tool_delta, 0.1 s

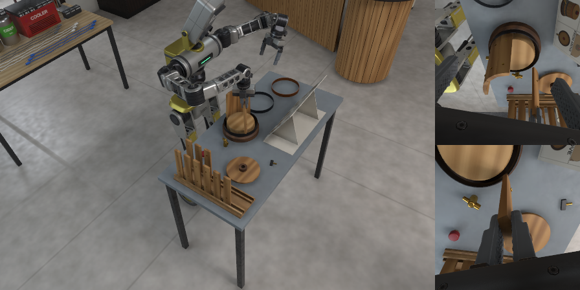R 72 1224 1429, 4 100 -3, 98 -4 -21, 11. L 216 1116 1692, -29 94 -19, 54 0 -84, 110. Base. Camera 1499, -4 73 69, 100 6 0

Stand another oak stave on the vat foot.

R559514497500503459489 L500500500500500500500 B500500500
